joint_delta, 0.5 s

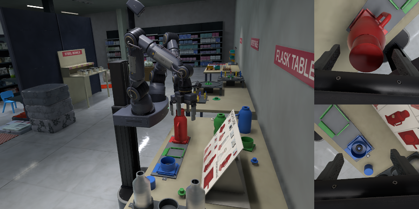R joints 17 13 -4 104 -21 58 -66, 393 -385 308, 0 0 -100, 82 -58 0, 90. L joints -53 48 -3 109 -16 40 9, 300 -92 215, 0 0 -100, -82 -57 0, 100. Torso joints 584. Base. Camera 572 -1365 690, -30 90 -30, 95 30 -6

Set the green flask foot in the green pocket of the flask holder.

L496443511483511575491500 B500500500
